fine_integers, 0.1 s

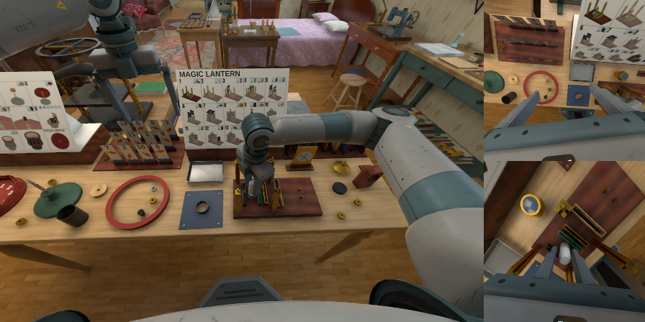R 459 -67 72, 0 0 -100, -87 -49 0, 38. L 583 219 309, 0 0 -100, 18 -98 0, 128. Base. Camera 133 -5 607, 65 -5 -76, -8 -100 0
45885,-6697,7242,-27034,15918,-18,3816,58322,21911,30869,31244,2822,22,12800,0,0,0

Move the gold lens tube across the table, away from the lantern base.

45888,-6644,8761,-27035,15916,-21,3816,58320,21898,30874,31255,2825,24,12800,7,-2,-1
